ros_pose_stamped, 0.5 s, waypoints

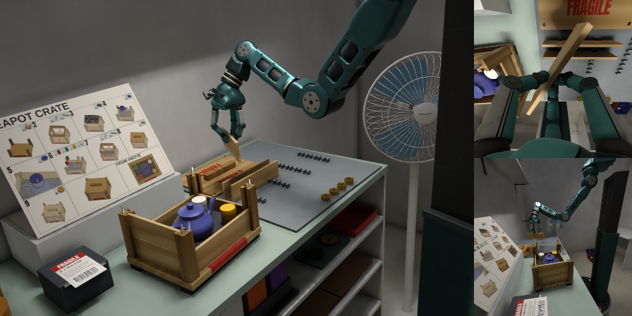R 538 168 207, -2 4 -100, -28 -96 -3, 4, tips 0 -16 153, 7 4 149, -7 4 149. Base. Camera -505 752 619, 81 -46 -37, -53 -84 -11
pose: {position: {x: 0.5377, y: 0.1679, z: 0.2071}, orientation: {x: -0.990, y: 0.139, z: 0.011, w: 0.019}}
gripper: {position: 0.0042}
thumb: {thumb_x: 0.0000, thumb_y: -0.0157, thumb_z: 0.1528}
index: {index_x: 0.0067, index_y: 0.0039, index_z: 0.1493}
middle: {middle_x: -0.0067, middle_y: 0.0039, middle_z: 0.1492}
base: {forward: 0.0000, left: 0.0000, turn_left: 0.000}

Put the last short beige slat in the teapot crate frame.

pose: {position: {x: 0.4250, y: 0.2765, z: 0.2354}, orientation: {x: -0.987, y: -0.156, z: 0.012, w: 0.040}}
gripper: {position: 0.0000}
thumb: {thumb_x: 0.0000, thumb_y: -0.0026, thumb_z: 0.1467}
index: {index_x: -0.0013, index_y: -0.0012, index_z: 0.1443}
middle: {middle_x: 0.0008, middle_y: -0.0006, middle_z: 0.1447}
